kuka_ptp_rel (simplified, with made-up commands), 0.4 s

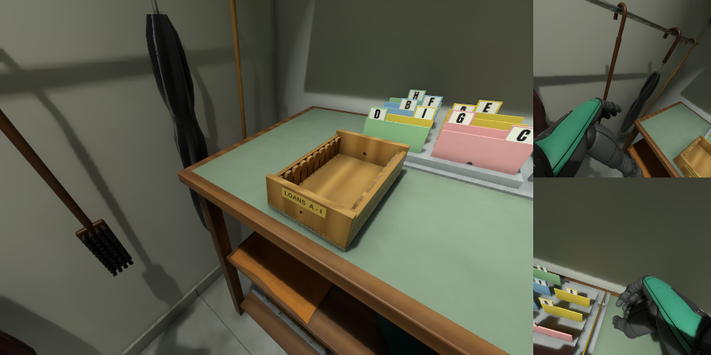R joints 132 66 -62 72 66 -88 46, 665 -500 209, 28 22 -93, 75 -65 7, 15, tips 15 32 125, 21 61 125, 4 62 125, -12 62 122, -28 65 109. L joints 118 112 -20 127 116 -89 89, 366 320 294, 51 -58 -63, -75 -67 1, 96, tips 15 12 123, 21 -106 124, 4 -106 125, -13 -107 122, -28 -104 102. Torso joints 39. Base. Head 7 9. Camera 296 12 251, 81 13 -57, 12 -99 -6

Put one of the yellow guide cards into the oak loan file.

R: PTP_REL {A1 -0.01, A2 0.07, A3 0.02, A4 0.06, A5 0.03, A6 0.00, A7 0.00}
R: GRIP(14.8)
L: PTP_REL {A1 0.02, A2 0.00, A3 0.07, A4 0.02, A5 0.04, A6 -0.04, A7 0.03}
SET_base({forward 36.9, left 4.9, turn_left 9.99})
